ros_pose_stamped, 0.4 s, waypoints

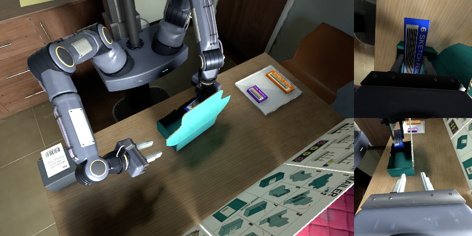R 574 -215 167, -10 83 -54, 99 12 0, 40. L 458 83 115, -1 1 -100, 97 24 0, 49. Base. Camera 865 -319 847, -44 30 -85, 53 85 2
right_pose: {position: {x: 0.5738, y: -0.2146, z: 0.1672}, orientation: {x: -0.582, y: -0.658, z: -0.318, w: 0.357}}
right_gripper: {position: 0.0403}
left_pose: {position: {x: 0.4582, y: 0.0831, z: 0.1155}, orientation: {x: -0.617, y: -0.787, z: -0.001, w: 0.004}}
left_gripper: {position: 0.0491}
base: {forward: 0.0000, left: 0.0000, turn_left: 0.000}

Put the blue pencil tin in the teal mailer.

right_pose: {position: {x: 0.5737, y: -0.2145, z: 0.1673}, orientation: {x: -0.582, y: -0.658, z: -0.318, w: 0.357}}
left_pose: {position: {x: 0.4783, y: -0.0116, z: 0.1130}, orientation: {x: -0.660, y: -0.752, z: 0.001, w: 0.001}}
left_gripper: {position: 0.0393}
